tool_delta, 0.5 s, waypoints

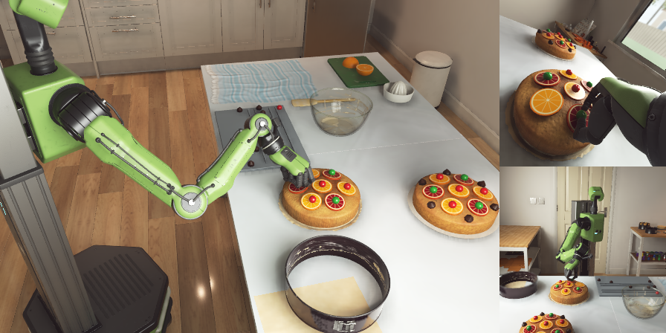R 145 843 1014, 16 99 -1, 80 -14 -59, 9, tips 17 28 106, 19 58 108, 6 44 66, -10 42 59. Base. Camera 907, 0 61 80, 100 0 0

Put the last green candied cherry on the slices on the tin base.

R501502490500500500507t500494501i499507500m500500501r500499500 B500500500
